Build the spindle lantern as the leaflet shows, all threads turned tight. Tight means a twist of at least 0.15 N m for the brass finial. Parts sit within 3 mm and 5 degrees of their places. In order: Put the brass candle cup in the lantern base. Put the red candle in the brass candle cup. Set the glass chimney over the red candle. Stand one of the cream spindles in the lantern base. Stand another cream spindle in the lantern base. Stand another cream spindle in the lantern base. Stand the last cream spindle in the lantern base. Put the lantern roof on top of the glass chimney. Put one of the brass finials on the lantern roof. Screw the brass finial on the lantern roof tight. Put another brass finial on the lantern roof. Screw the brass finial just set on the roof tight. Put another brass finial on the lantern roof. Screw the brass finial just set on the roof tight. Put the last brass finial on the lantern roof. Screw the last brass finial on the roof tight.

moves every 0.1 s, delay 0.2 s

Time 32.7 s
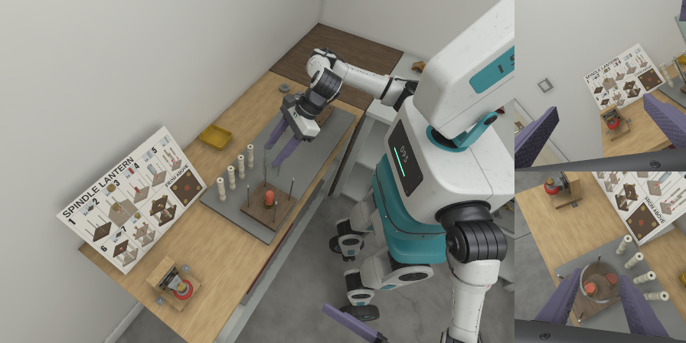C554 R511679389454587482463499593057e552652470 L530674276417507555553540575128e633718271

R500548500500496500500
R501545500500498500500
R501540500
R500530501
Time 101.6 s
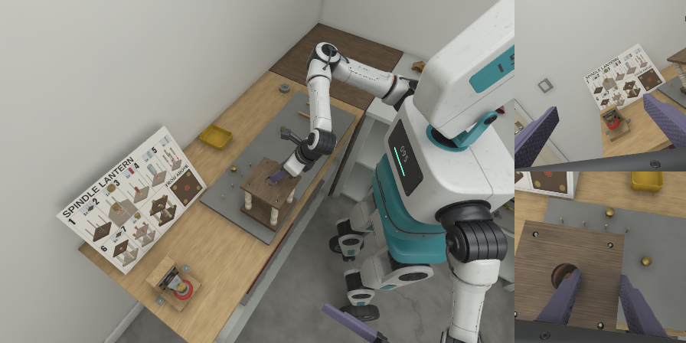C554 R518708400463590524555500583054e551637457 L530674276417507555553540575128e633718271

R500506500
R500505500
R500503500
hold
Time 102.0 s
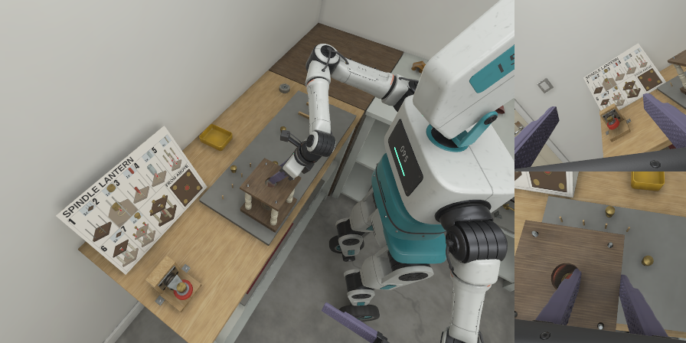C554 R518711400463590524555500583054e551638457 L530674276417507555553540575128e633718271

R500501500
hold
hold
R500501500500500499525
hold
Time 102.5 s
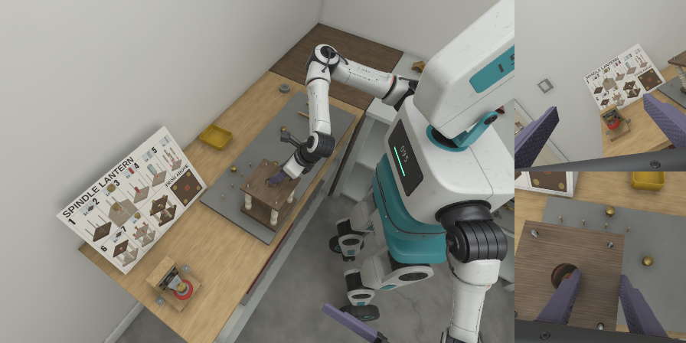C554 R518711400463589525555500583054e551638457 L530674276417507555553540575128e633718271

hold
hold
R500500500
hold
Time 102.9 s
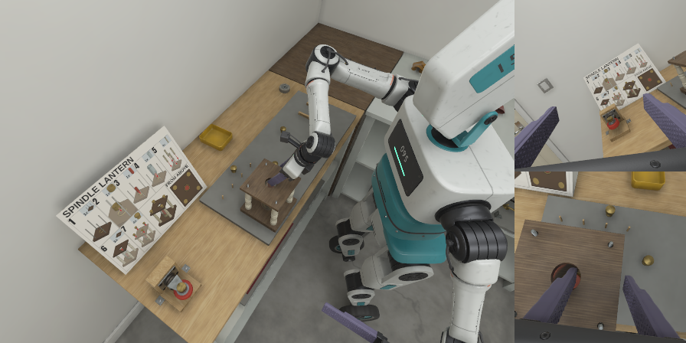C554 R518711400463590525555500583079e550638457 L530674276417507555553540575128e633718272

R502496499
R504489497
R507482497500499500500
R509478501499496499500
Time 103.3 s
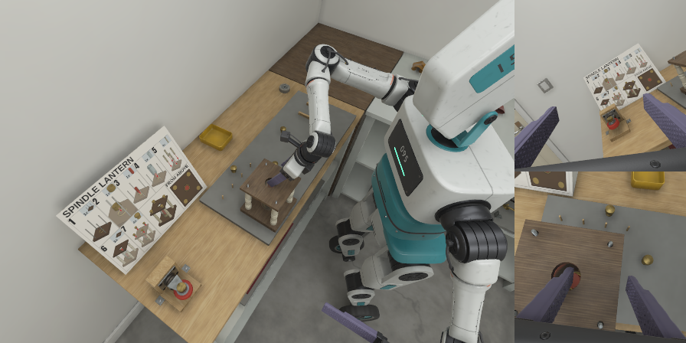C554 R519709399463590525555500583079e551637457 L530674276417507555553540575128e633718272

R506481509498491498500
R501488518498487496500
R498496524498484495500
R496500527498483494500
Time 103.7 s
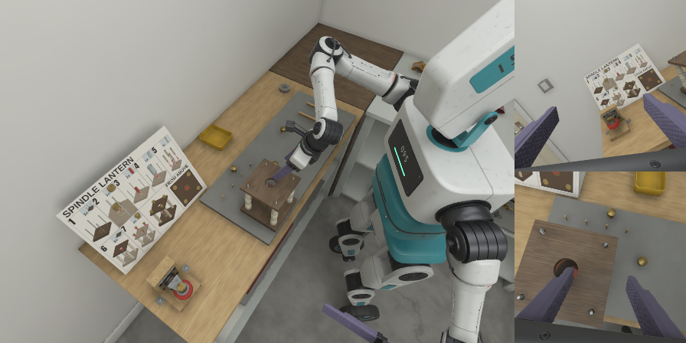C554 R522701403463591518544500590079e554634465 L530674276417507555553540575128e633718272

R496501529499483494500
R496501529499483494500e521507538
R497500529499482494469
R497500530499482494500
